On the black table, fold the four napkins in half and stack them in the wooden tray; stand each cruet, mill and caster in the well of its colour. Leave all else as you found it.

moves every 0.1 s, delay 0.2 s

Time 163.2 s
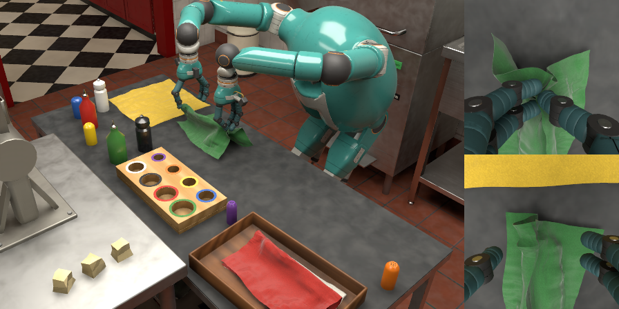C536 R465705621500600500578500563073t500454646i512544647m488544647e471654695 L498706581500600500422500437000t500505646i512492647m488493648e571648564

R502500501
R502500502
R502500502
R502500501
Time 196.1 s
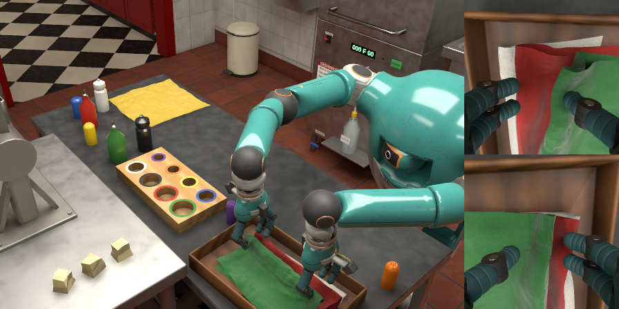C536 R516711466510599510571486569040t500471645i512528646m488528647e533660531 L551712431510599510429514431040t500529645i512472646m488472647e619657437

R509496509504500497500 L509495508503500497500
R508494508 L508495508
R507494506501500499500 L507494506501500499500
R504496504 L504496504
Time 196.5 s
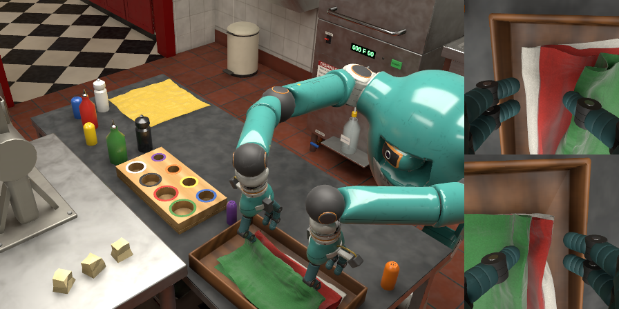C536 R521709470514598515570479568040t500471645i512528646m488528647e531660533 L555710435514598514430520431040t500529645i512472646m488472647e621656436

hold
hold
hold
R500497500499500501500t500499500i500501500m500501500 L500497500499500501500t500501500i500499500m500499500
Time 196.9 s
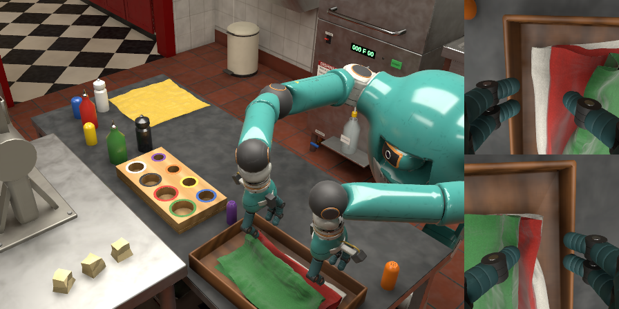C536 R522708471515598515570479568040t500471645i512528646m488528647e530659535 L556708436515598515430521431040t500529645i512472646m488472647e622655435

R500494500498500502500t500497500i500503500m500504500 L500493500498500502500t500504500i500497500m500496500
R498490499497500503500 L499489498498500503500
R497487498497500503500t500496500i500504500m500504500 L498487497497500503500t500504500i500496500m500496500e503488501
R496485497497500503500t500496500i500504500m500504500 L497485496496500503500t500504500i500496500m500496500
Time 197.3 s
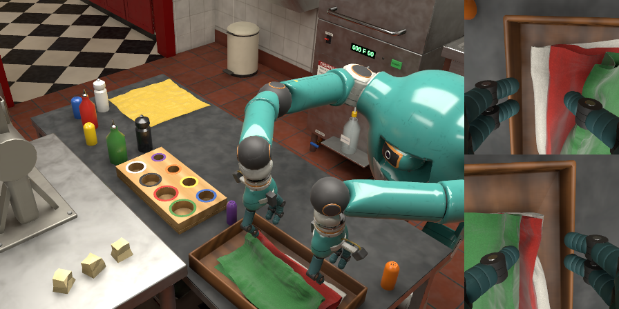C536 R522706471513598513570482569043t500469645i512529646m488530647e529658536 L556706436513598513430518431043t500531645i512471646m488470647e623654434

R495485497497500504500t500496500i500504500m500504500 L496484495496500504500t500504500i500496500m500496500
R494484496496500504500t500496500i500504500 L495483494497500504500i500496500
R493484494496500504500t500496500i500504500m500504500 L495483492496500504500t500504500i500496500m500496500
R490483492496500504500 L493483490496500504500
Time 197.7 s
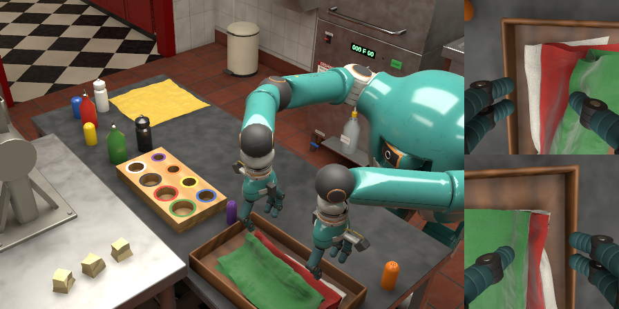C536 R520700470508599508571489569051t500465645i512534646m488534647e529654537 L554700434508599508429511430052t500535645i512467646m488466647e624649435

R489483491496500505500i500503500 L492483488496500504500i500497500m500497500
R490485491496500504500 L492486490497500504500
R492489493497500503500t500499500m500501500 L494489492497500503500t500501500
R495495496 L496494496
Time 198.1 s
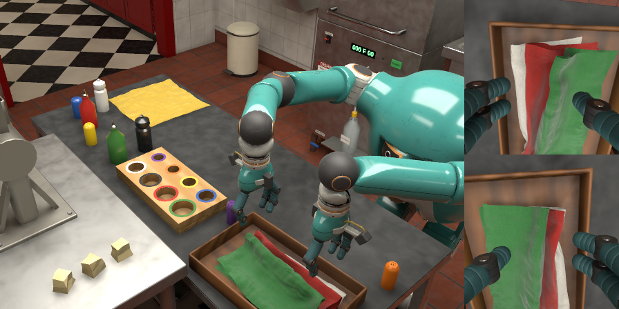C536 R516693466501600502571497570058t500462645i512537646m488537647e531650537 L551693429502600502429503430058t500538645i512463646m488463647e624646436

hold
R500500500
hold
Rt500499500i500501500m500501500 Lt500501500i500499500m500499500
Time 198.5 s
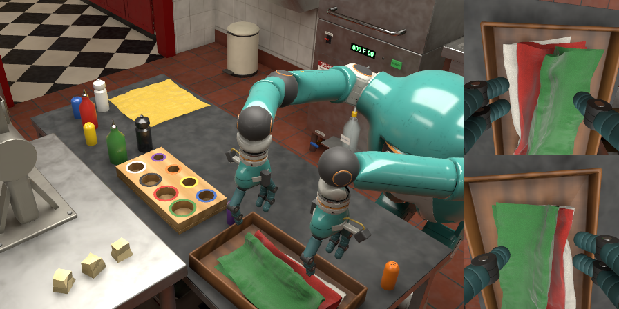C536 R514691465500600500571500570059t500462645i512538646m488537646e532649535 L550691428500600500429500430059t500539645i512462646m488462647e623644437

R502500504 L502500503
R505500508500501500500t500497500i500502500m500503500 L504500506500501500500t500503500i500498500m500498500
R507500512 L506500510t500502500m500498500
R510500516500501500500t500497500i500503500m500504500 L508500513500502500500t500503500i500497500m500496500
R511501518500502499500 L509500514i500497500m500497500
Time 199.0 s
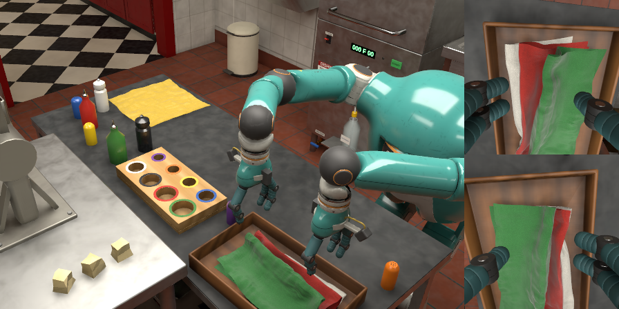C536 R515691466500600500572500570061t500461645i512538646m488538646e530649537 L551691429500600500428500430061t500540645i512462646m488462647e624644437

R511501518500502499500t500497500i500504500m500503500 L509500515500502500500t500504500i500496500m500496500
R510500517 L509500515t500503500
R510500516500502500500t500497500i500503500m500503500 L509500514500501500500t500503500i500497500m500497500
R508500513m500502500 L507500511501501500500
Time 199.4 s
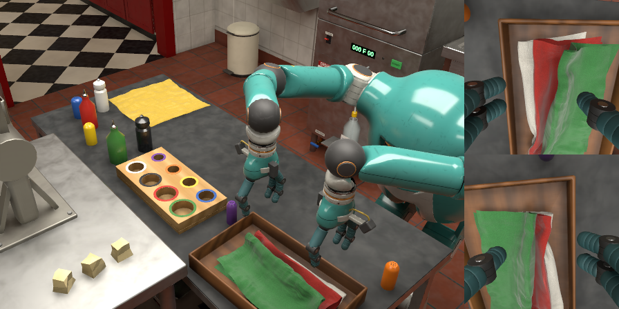C536 R519691473500600500573500568067t500458645i512541646m488542646e525649546 L554691435500600500427500432067t500543645i512459646m488458647e629643434

R506500510 L505500508m500499500
R503500505 L502500504500501500500
hold
hold
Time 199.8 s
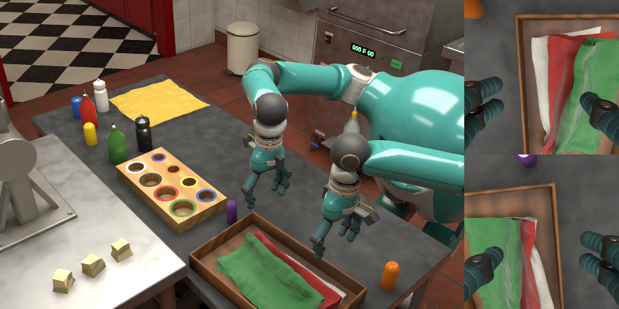C536 R522690479499600500575501567071t500455645i512544646m488544646e522648552 L557691440500600500426500433072t500545645i512456646m488456647e631642433

hold
hold
B500498500
B499496500
B499495500
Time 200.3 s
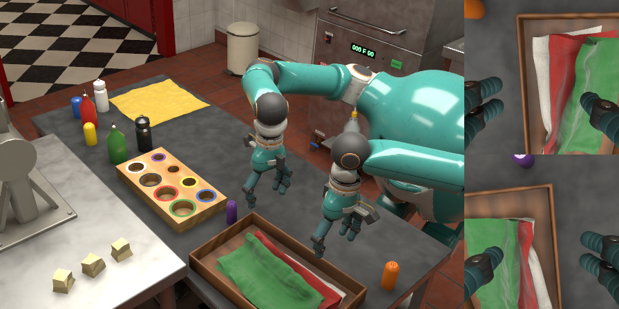C536 R523691479500600500575500567072t500455645i512544646m488544646e522648553 L557691440500600500425500434072t500545645i512456646m488456647e631642433

R500500501 B498494500
B498492500
B498490500
B498488500
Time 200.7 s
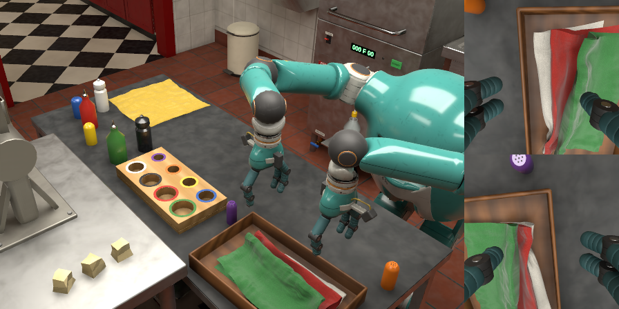C536 R522691482500600500575500567072t500455645i512544646m488544646e521648554 L556691442500600500425500434072t500545645i512456646m488456647e630642434

B497486500
B497485500
B496483500
B496482500
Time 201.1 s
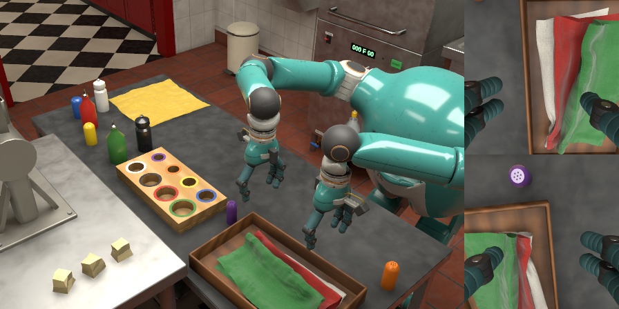C536 R519691486500600500575500567072t500455645i512544646m488544646e518648559 L553691447500600500425500434072t500545645i512456646m488456647e628642439

B496480499
B496479499
B495478500
B495476500
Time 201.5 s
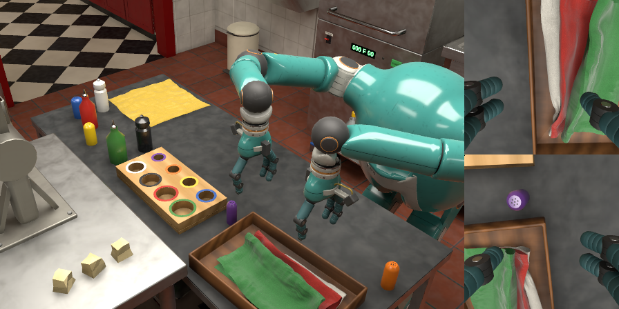C536 R514691494500600500575500566072t500455645i512544646m488544646e514648566 L549691455500600500425500434072t500545645i512456646m488456647e624642446

B494474500
B494473500
B494472500
B494471500
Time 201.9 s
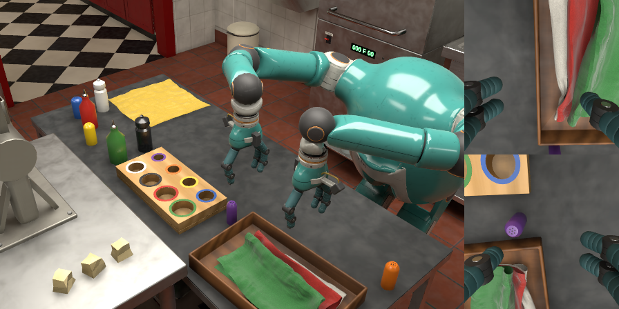C536 R509691503500600500575500566072t500455645i512544646m488544646e509648575 L544691464500600500425500434072t500545645i512456646m488456647e619642455

B494470500
B493468499
B493467499
B493466500
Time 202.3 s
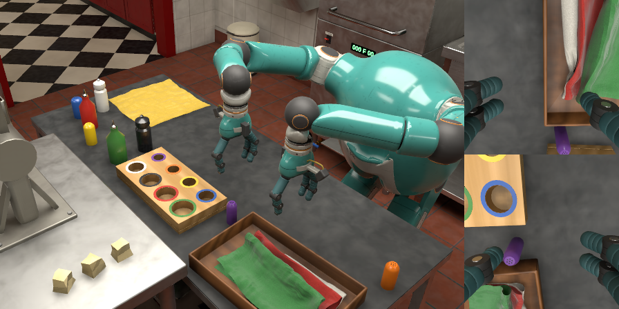C536 R503691514500600500575500566072t500455645i512544646m488544646e502648586 L537691475500600500425500434072t500545645i512456646m488456647e612642466

B493465500
B492464500
B492463500
B492463500
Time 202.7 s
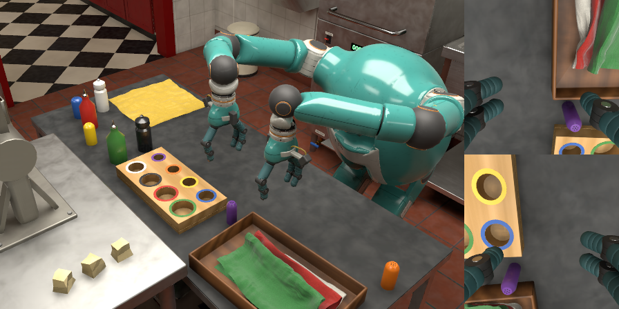C536 R495691528500600500575500566072t500455645i512544646m488544646e495648599 L530691488500600500425500434072t500545645i512456646m488456647e605642479

B492462499
B491462499
B491461500
B492460500
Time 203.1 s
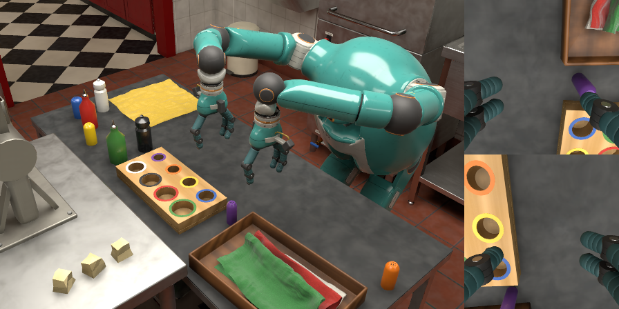C536 R487691542500600500575500566072t500455645i512544646m488544646e487648614 L521691503500600500425500434072t500545645i512456646m488456647e596642493

B492460500
B491459499
B491459499
B491459500
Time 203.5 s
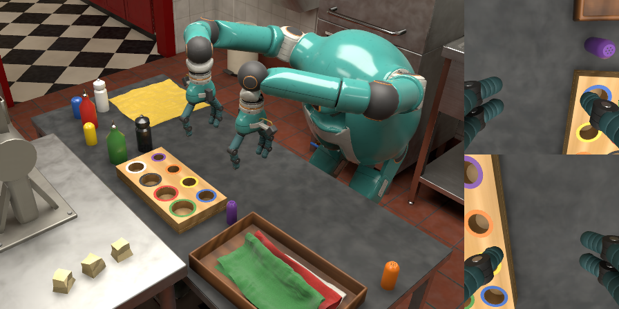C536 R478691558500600500575500566072t500455645i512544646m488544646e478648629 L512691519500600500425500434072t500545645i512456646m488456647e588642509

B491459500
B491458500
B491458500
B491459500
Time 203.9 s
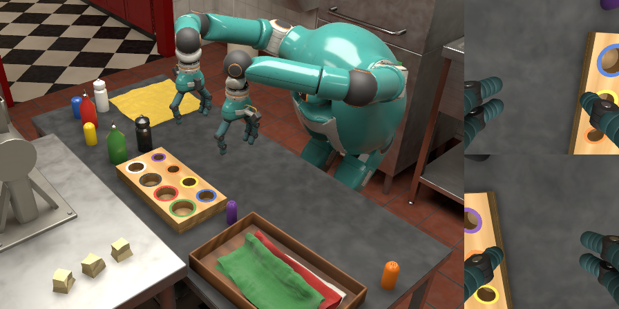C536 R469691574500600500575500566072t500455645i512544646m488544646e470648645 L504691535500600500425500434072t500545645i512456646m488456647e579642525

B492459499
B492459499
B491459500
B491459500
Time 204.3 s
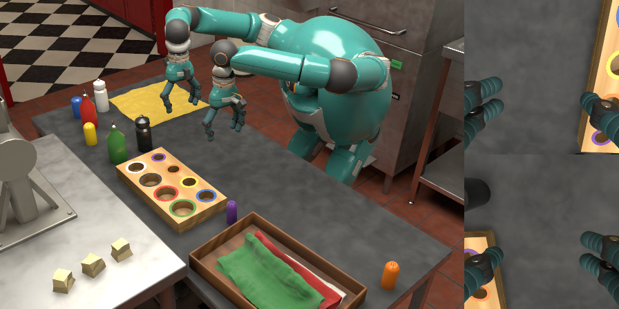C536 R460691590500600500575500566072t500455645i512544646m488544646e460648661 L494691551500600500425500434072t500545645i512456646m488456647e570642540

B491460500
B492461499
B492461499
B492461500
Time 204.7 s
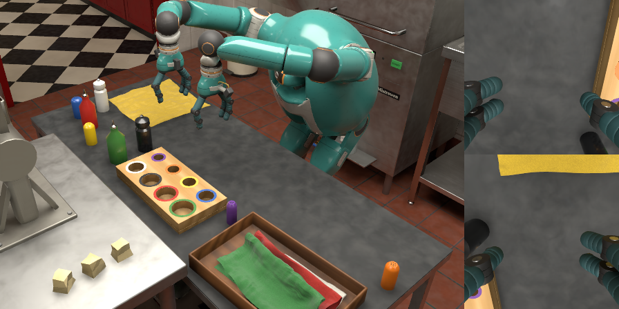C536 R451691606500600500575500566072t500455645i512544646m488544646e452648677 L486691566500600500425500434072t500545645i512456646m488456647e561642556

B492462500
B492463500
B492464500
B492465500
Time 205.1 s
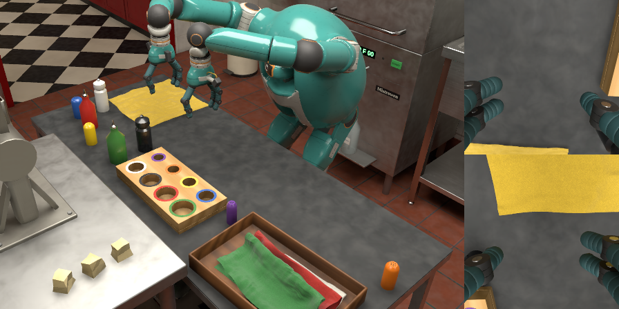C536 R443691621500600500575500566072t500455645i512544646m488544646e443648692 L477691581500600500424500434072t500545645i512456646m488456647e552642571

B492466499
R500500500 B493466499
B493467500
B493468500
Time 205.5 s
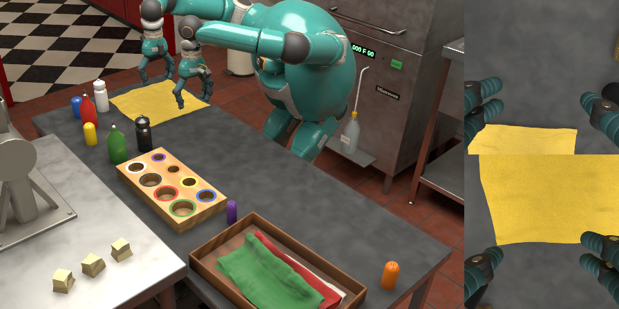C536 R435691634500600500575500566072t500455645i512544646m488544646e436648706 L470691595500600500424500435072t500545645i512456646m488456647e545642585

B494470500
B494471500
B494472500
B494474500
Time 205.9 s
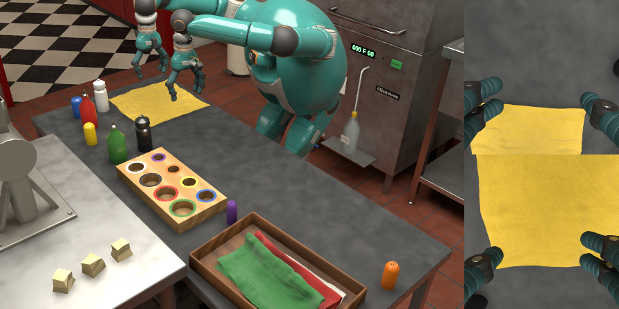C536 R428691647500600500575500566072t500455645i512544646m488544646e429648718 L463691607500600500424500435072t500545645i512456646m488456647e537642597

B495475500
B495476499
B495478499
B496479500
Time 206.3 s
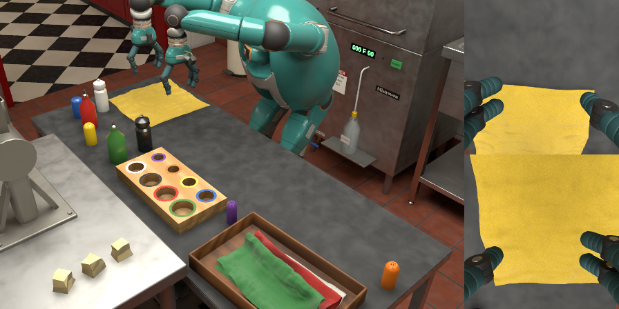C536 R423691657500600500575500566072t500455645i512544646m488544646e423648729 L457691617500600500424500435072t500545645i512456646m488456647e532642607

B496481500
B496482500
B496484500
B497486500
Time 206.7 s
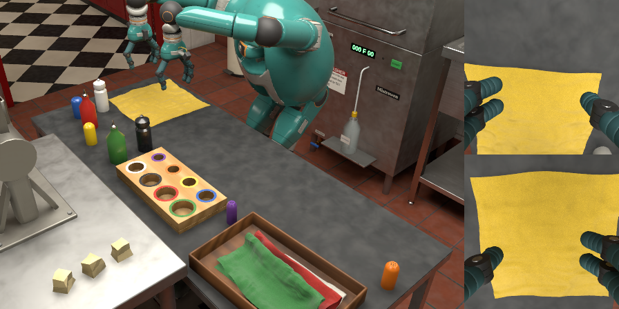C536 R418691665500600500575500566072t500455645i512544646m488544646e418648737 L452691625500600500424500435072t500545645i512456646m488456647e527642616

B497487500
B498489500
B498490500
B498492500
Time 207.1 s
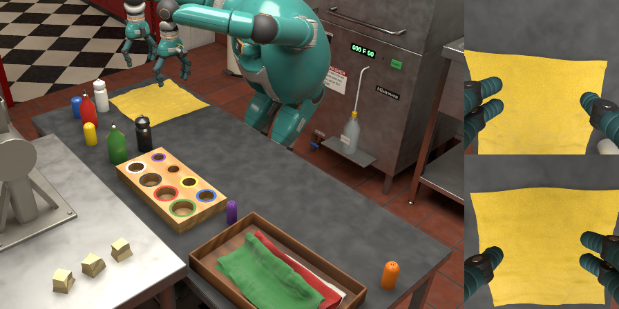C536 R415691670500600500575500566072t500455645i512544646m488544646e415648743 L450691630500600500424500435072t500545645i512456646m488456647e524642621

B499494500
B499496500
B499497500
hold
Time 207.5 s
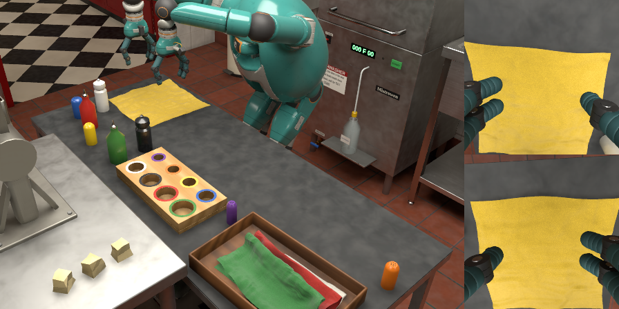C536 R414691673500600500575500566072t500455645i512544646m488544646e414648746 L448691633500600500424500435072t500545645i512456646m488456647e522642625

hold
hold
R500505500t500499500i500501500m500501500 L500506500m500499500
R501512501t500498500i500502500m500502500 L500512501t500502500i500498500m500498500
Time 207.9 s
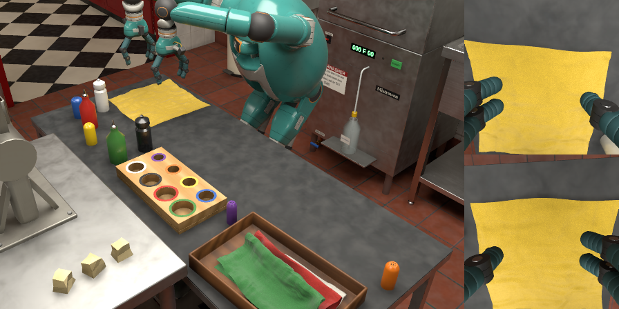C536 R414691673500600500575500566072t500455645i512544646m488544646e413648747 L448691634500600500424500435072t500545645i512456646m488456647e522642625

R501519502 L501519500
R501523502500501500500t500498500i500502500m500502500 L501524500500501500500t500502500i500498500m500498500
R501525502 L501526501
R501525502500501500500t500498500i500502500m500502500 L501526501t500502500i500498500m500498500
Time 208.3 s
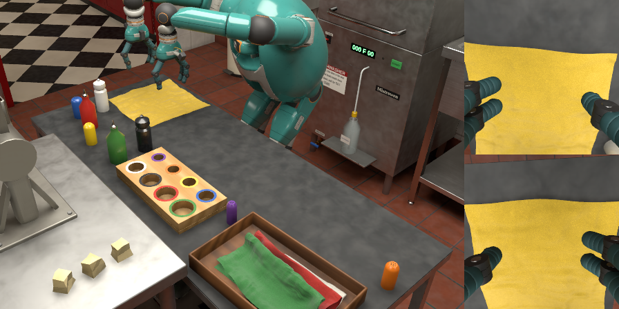C536 R414696674500600500575500566075t500453645i512545646m488545646e412651747 L448697634500600500424500435075t500547645i512455646m488455647e522644624

R501525502 L500526501
R501525502500501499500t500498500i500502500m500502500 L500527501500501500500t500502500i500498500m500498500
R501526502i500502500 L501526501i500498500
R502524501m500502500 L501525501m500498500
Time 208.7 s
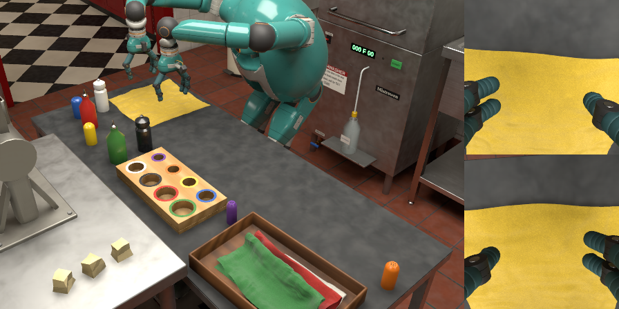C536 R414707675500600500576500565078t500452645i512547646m488547646e410656749 L448708634500600500424500435078t500548645i512453646m488453647e522649622

R502520501t500499500 L500521501t500501500
R501515501 L500516500
R500513501500501500500 L500513500
R500512500 L500512500
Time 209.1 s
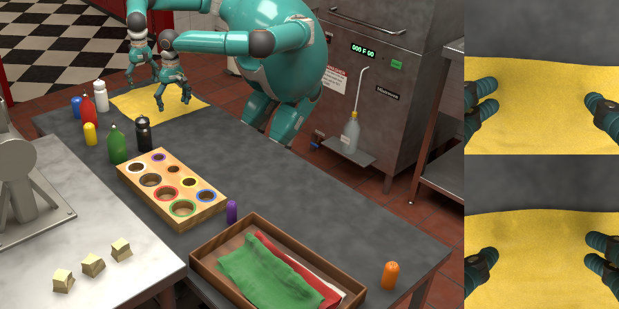C536 R415717675500600500577500564081t500451645i512548646m488548647e409661750 L448718635500600500423500436081t500549645i512452646m488451647e522654621

R500510500500500500500 L500510500
R500508500 L500508500
R500505500 L500506500
R500504500 L500504500
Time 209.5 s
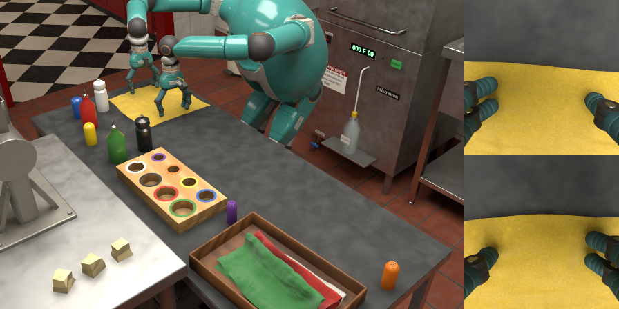C536 R415722675500600500577500564081t500450645i512548646m488549647e409663750 L449723635500600500423500436081t500550645i512452646m488451647e522657621

hold
hold
hold
R500501500 L500502500
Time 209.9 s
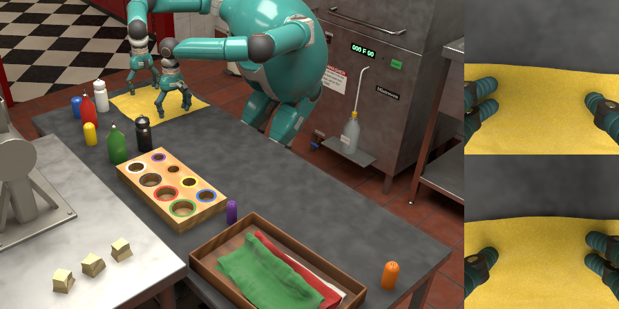C536 R415723675500600500577500564081t500450645i512548646m488549647e409664750 L449724635500600500423500436081t500550645i512452646m488451647e522658620

R500503500t500505500i500495500m500496500 L500503500t500495500i500505500m500504500
Rm500495500 Lm500505500
Rt500505500i500494500m500495500 L500503500t500495500i500506500m500505500
Ri500494500m500495500 Li500506500m500505500
Rt500502500m500494500 Lm500506500
Ri500494500 Lt500499500
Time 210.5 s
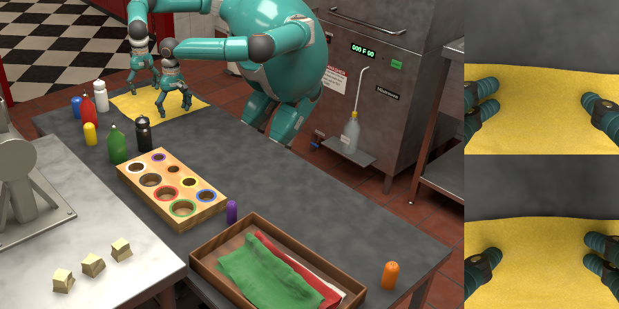C536 R415723676500600500577500564075t500455645i512546646m488547646e409664750 L449724635500600500423500436076t500545645i512453646m488453646e522658620

Rt500505500m500495500 Lt500496500i500506500
Ri500495500m500495500 Lt500495500m500506500
Rt500505500i500495500m500495500 Li500506501
Rt500505500m500495500 Lt500495500i500506501m500501501
Rt500505500i500495500m500495500 Lt500495500
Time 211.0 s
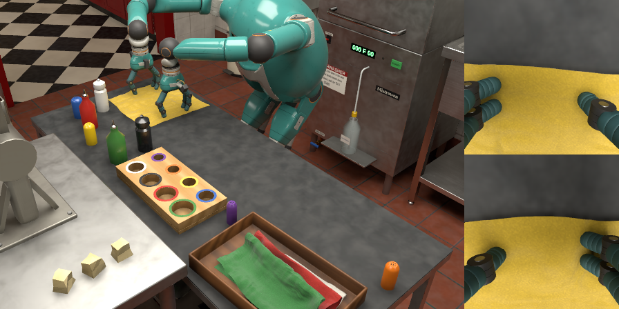C536 R415723676501600500577499564068t500459645i512543646m488544646e409664750 L449724635500600500423501436070t500542645i512455646m488455646e522658620

Rt500505500i500495500m500495500 Lt500495500m500498500
Rt500505500m500495500 Lt500495500i500505500
Rt500505500i500495500m500500501 Lt500495500
Rt500505500 Lt500495500i500501500
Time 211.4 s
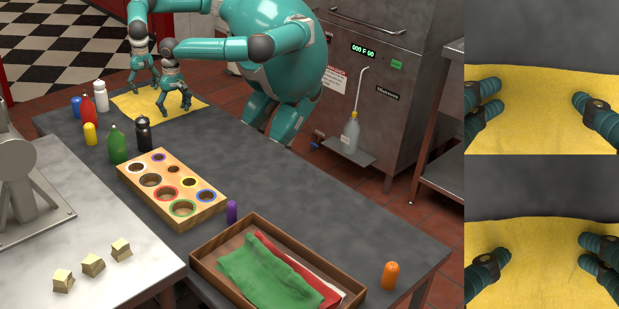C536 R415723676501600500577499564061t500463645i512541646m488542646e409664750 L449724635500600500423501436064t500537645i512455647m488457647e522658621

Rt500505500i500495500 Lt500495500
Rt500505500i500495500 Lt500495500i500501500
Rt500505500i500495500 L500503499t500495500i500501500
Rt500505500i500495500 Lt500495500
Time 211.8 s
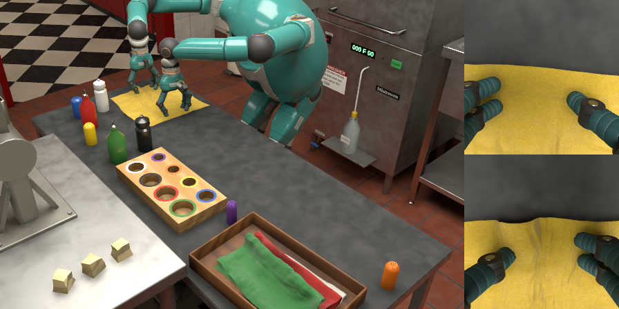C536 R415723675501600500577500564054t500468645i512537646m488542647e409664750 L449724635500600500423500436060t500532646i512454646m488455646e522658621

Rt500505500i500495500 Lt500495500
Rt500505500i500496500 Lt500494500
Rt500505500i500495500 Li500501500
Rt500505500 Lt500497499
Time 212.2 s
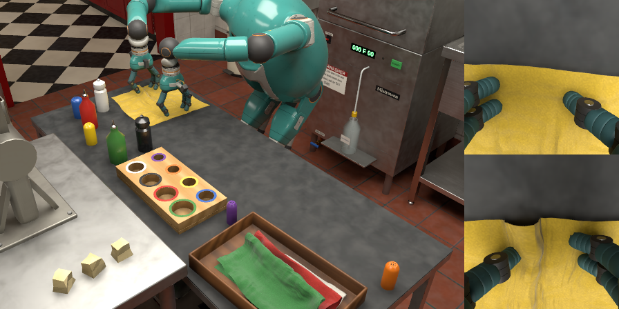C536 R415723675501600500577500564046t500473646i512532646m488542647e409664750 L448724635500600500423500436058t500529646i512454646m488455646e522658620

Rt500505500i500496500 Lt500487496i500511500m500510500
R500503500t500506500i500496501 Lt500476491i500521499m500520498
Rt500506500i500496501 Lt500470486i500528497m500528496
Rt500506500i500495500 Lt500476488i500528495m500526495
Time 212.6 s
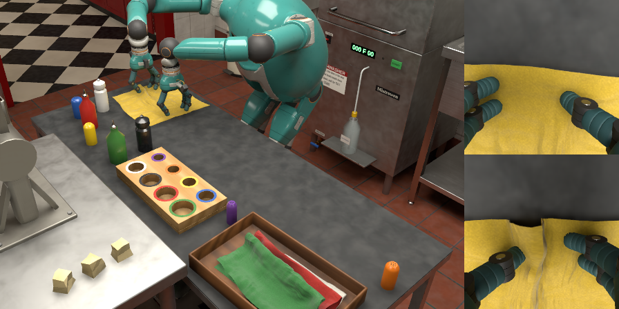C536 R415723675500600500577500564040t500478646i512528646m488542647e409664750 L449724635500600500423500436052t500524645i512454646m488456646e522658620

Rt500506500i500494500 Lt500483493i500524495m500519496
Rt500506500 Lt500514511i500498502m500498503
Rt500507499i500499499 Lt500516513i500497504m500496504
Rt500507499 Lt500514511i500497504m500497504
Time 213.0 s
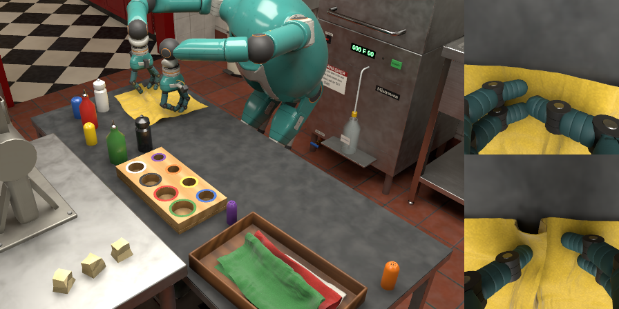C536 R415723675500600500577500564033t500483646i512526647m488542647e409664750 L449725635500600500423500436000t500494632i512482642m488484642e522658620

R499500500t500506499 Lt500503504m500500502
R500500500t500506500 Lt500499502i500501502m500502502
Rt500505500 Lt500497501i500502501m500503501
Rt500505500 Lt500496501i500503501m500504501
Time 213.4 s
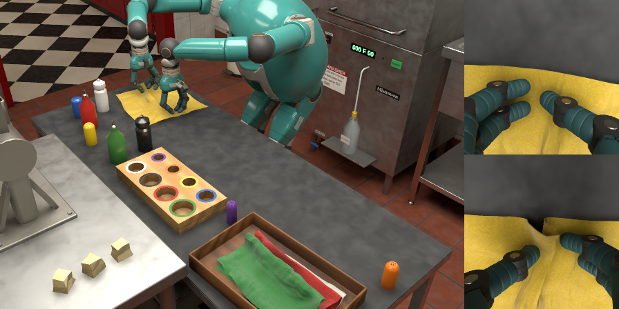C536 R415723675500600500577500564026t500491645i512525646m488542647e409664750 L449724635500600500423500436008t500507644i512482645m488483646e522658620

Rt500505500i500501501 Lt500495500i500504500m500505500
Rt500509496i500493499m500492499 Lt500499500i500505500m500506500
Rt500519488i500484495m500482497 Li500505500m500506499
Rt500527481i500475491m500473494 Lt500501499i500505500m500506500
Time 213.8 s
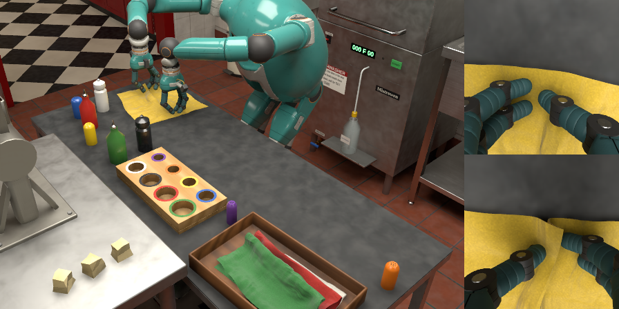C536 R415723675500600500577500564020t500496646i512525646m488542647e409664750 L448724635499600500423499436004t500505646i512484647m488485647e522658620

Ri500479492m500477495 Li500505500m500506500
Rt500518488i500479492 Li500506500m500505500
Ri500478492 Lm500506500
Rm500488497 Li500503500m500506500
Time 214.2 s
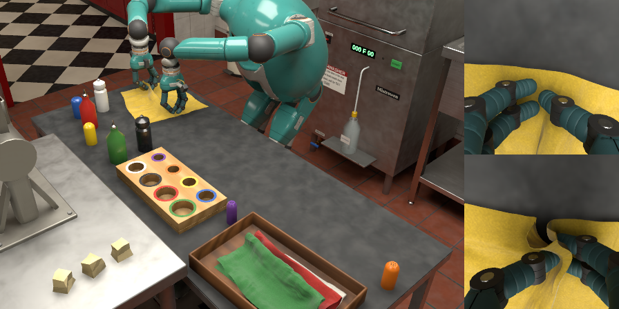C536 R415723675500600500577500564000t500508639i512519645m488523644e409664750 L449724635499600500423499436000t500506646i512488647m488492647e522658620

Ri500476491 Li500500499m500506499
Rm500487496 Lt500494497i500505497m500505497
R501502500 L498502499t500497498i500503498m500503497
R502502501m500487496 L498500500500500499500t500502500i500501500m500498499
R503502503 L499497501t500515501i500490501m500487500
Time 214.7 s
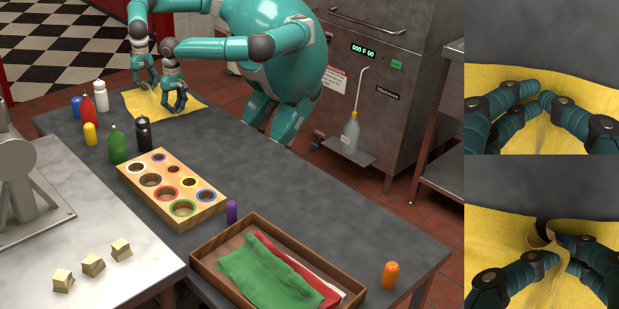C536 R415723676500600500577500564000t500508641i512519646m488523644e409664750 L449724635500600500423500436000t500505645i512491646m488495647e522658620

R503501503i500476490 L500495501t500523501i500481501m500479500
R503501503 L500495501t500528501i500474501m500476501
R503501503 L500495500t500527500i500473500m500473500
R503501503 L501496500
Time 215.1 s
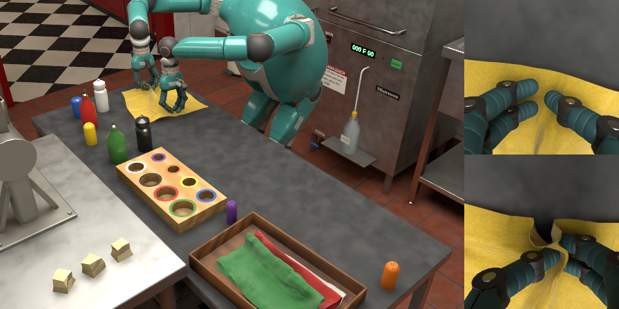C536 R416723676500600500577500564000t500508641i512519646m488523645e408664751 L448723635501600500423501436013t500515645i512486646m488486646e521657621

R504501503 L501497500
R504501503 L501499501i500496500
R503501503
R503501502
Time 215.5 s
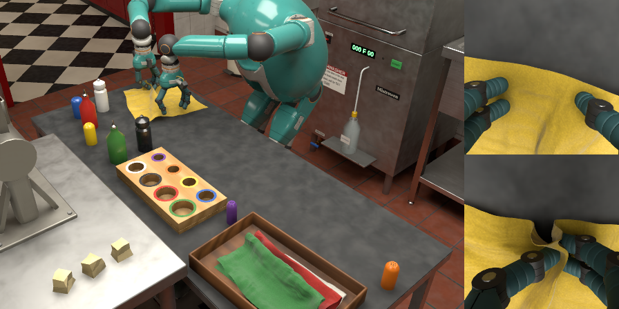C536 R417723677500600500577500564000t500508641i512519646m488523645e408664752 L449721635501600500423501436064t500541645i512460646m488461647e522656621

R503501502
R503501503 L501500500
R503501503 L501500501
R504501503
